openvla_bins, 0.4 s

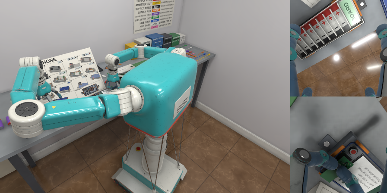R -217 -55 1177, -7 79 62, -74 38 -56, 3, tips 0 -11 110, 87 0 116, 0 6 110, -86 0 116. L -487 37 840, -5 79 62, 57 -48 66, 126, tips 0 73 123, 73 0 123, 0 -73 123, -73 0 123. Base. Camera 729, 6 -79 -62

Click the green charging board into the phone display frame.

128 133 132 129 129 127 1 128 128 128 128 128 128 128 128 128 128 128 128 128 128 128 128 128 128 255 128 128 128 128 128 128 128 128 128 128 128 128 128 128 128
